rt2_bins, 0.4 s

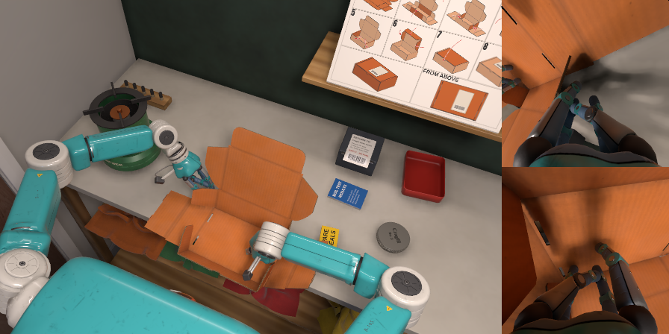R 421 -64 883, 30 20 -93, 76 55 36, 0, tips 0 21 111, 29 0 131, 0 25 130, -26 0 132. L 535 173 895, -2 -51 -86, -16 85 -50, 0, tips 0 -21 112, 17 0 130, 0 -24 130, -18 0 131. Base. Camera -75 -228 1945, 56 23 -80, 39 -92 1

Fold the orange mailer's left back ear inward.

0 128 129 129 128 128 128 255 128 128 128 125 128 128 128 128 128 129 128 128 97 114 143 133 148 176 255 128 128 128 128 128 128 128 128 128 128 128 128 128 128 128
